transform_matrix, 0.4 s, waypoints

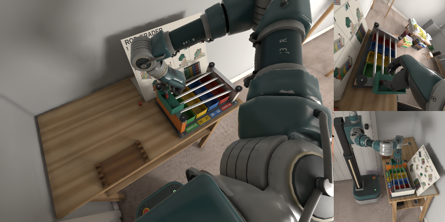R 425 -258 158, 3 7 -100, -34 -94 -8, 24, tips 16 26 126, 24 65 126, 6 65 126, -10 40 66, -21 39 59. Base. Head -32 59. Camera 112 -41 628, 44 -27 -86, -53 -85 0
matrix: 0.940 -0.339 0.028 0.425 -0.340 -0.938 0.071 -0.258 0.002 -0.076 -0.997 0.158; gripper: 0.024; thumb: 0.016 0.026 0.126; index: 0.024 0.065 0.126; middle: 0.006 0.065 0.126; ring: -0.010 0.040 0.066; little: -0.021 0.039 0.059
base: 0.000 0.000 0.000
head: -0.559 1.022

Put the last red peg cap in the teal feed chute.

matrix: 0.852 -0.521 0.040 0.426 -0.523 -0.850 0.064 -0.256 0.001 -0.075 -0.997 0.172; gripper: 0.025; thumb: 0.015 0.027 0.124; index: 0.024 0.067 0.126; middle: 0.006 0.067 0.126; ring: -0.010 0.040 0.065
base: -0.001 0.000 0.000
